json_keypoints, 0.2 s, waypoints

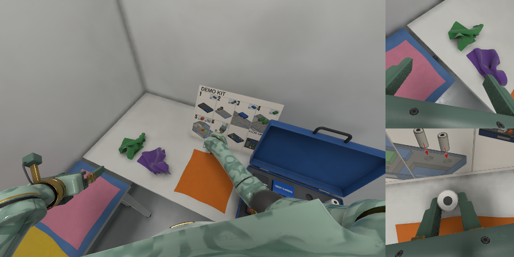R 495 -220 42, 41 -22 -88, -46 -89 1, 27. L 353 298 278, 67 0 -74, -1 -100 -1, 110. Base. Head -12 52. Camera 95 -15 749, 61 -12 -78, -20 -98 0
{"right": {"points": [445.0, -193.5, 147.5, 505.5, -199.2, 41.3, 483.8, -241.3, 41.8]}, "left": {"points": [273.2, 298.0, 367.0, 352.9, 233.2, 277.2, 353.7, 363.2, 278.1]}, "base": [0.0, 0.0, 0.000], "head": [-0.201, 0.900]}

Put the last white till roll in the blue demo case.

{"right": {"points": [445.1, -193.5, 147.1, 504.7, -200.9, 41.0, 484.8, -239.4, 41.4]}, "left": {"points": [273.1, 297.9, 367.1, 352.9, 233.1, 277.3, 353.6, 363.1, 278.3]}, "base": [-0.1, 0.0, 0.000]}
